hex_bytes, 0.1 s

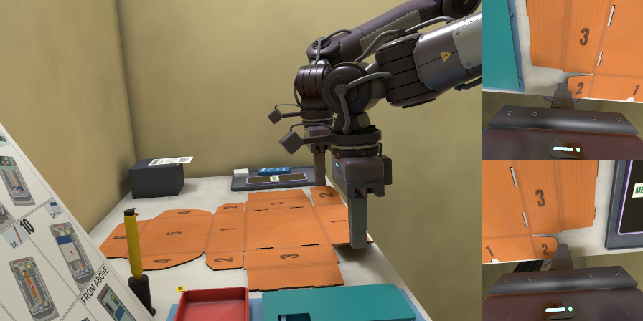R 148 242 964, 0 100 1, 2 -1 100, 0. L 144 242 621, 0 100 -1, 2 1 100, 0. Base. Camera 278, -2 19 98, 100 8 0

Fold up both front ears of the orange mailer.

8087D37AE800800800FFF7FB8227AC800800800FFC800800800
